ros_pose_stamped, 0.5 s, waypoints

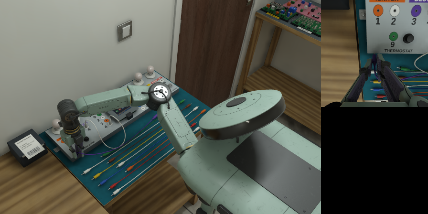R 690 245 925, -3 0 -100, 0 -100 0, 12. Base. Camera -166 676 2112, 48 -52 -70, -70 -71 5
pose: {position: {x: 0.6899, y: 0.2455, z: 0.9250}, orientation: {x: -1.000, y: -0.002, z: 0.015, w: 0.001}}
gripper: {position: 0.0118}
base: {forward: 0.0000, left: 0.0000, turn_left: 0.000}

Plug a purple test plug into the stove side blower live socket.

pose: {position: {x: 0.6934, y: 0.2458, z: 0.9498}, orientation: {x: -1.000, y: -0.003, z: -0.018, w: 0.000}}
gripper: {position: 0.0019}
base: {forward: -0.0004, left: -0.0001, turn_left: 0.000}
